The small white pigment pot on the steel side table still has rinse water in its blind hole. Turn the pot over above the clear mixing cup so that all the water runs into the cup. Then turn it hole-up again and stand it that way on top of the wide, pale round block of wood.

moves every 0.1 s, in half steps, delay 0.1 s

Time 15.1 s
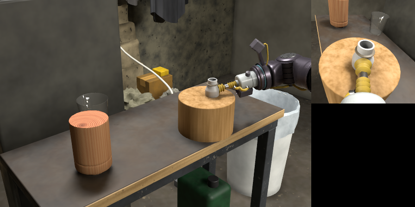C525 R537591459404518479473462589040e592579446

hold
R508498502
R525494507
R544484511
R558470514
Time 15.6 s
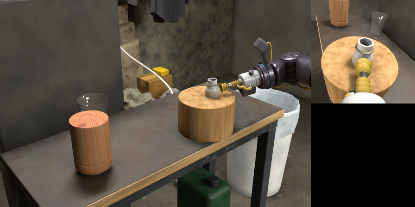C525 R540590460404518479474462589040e594579446

R557464512
R546464510
R526474506
R511488502
hold
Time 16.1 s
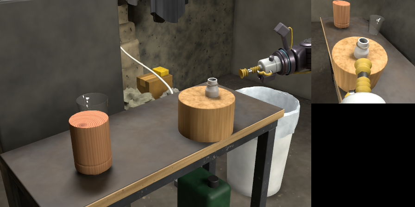C525 R551582462404518479473462589040e605572448

R500500500
hold
hold
hold
hold
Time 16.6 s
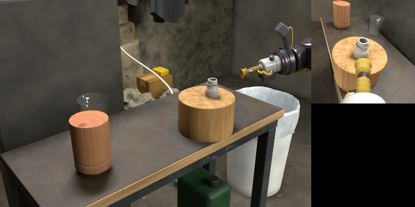C525 R551582462404518479473462589040e605572448

hold
hold
hold
hold
hold
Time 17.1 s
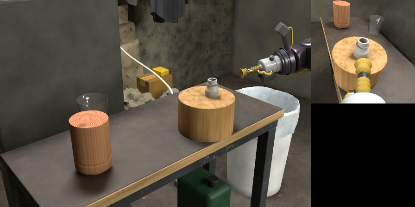C525 R551582462404518479473462589040e605572448

hold
hold
hold
hold
hold
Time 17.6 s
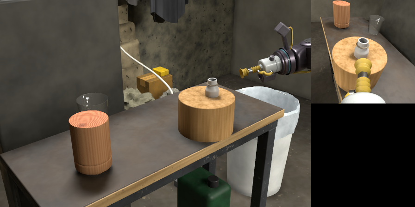C525 R551582462404518479473462589040e605572448

done
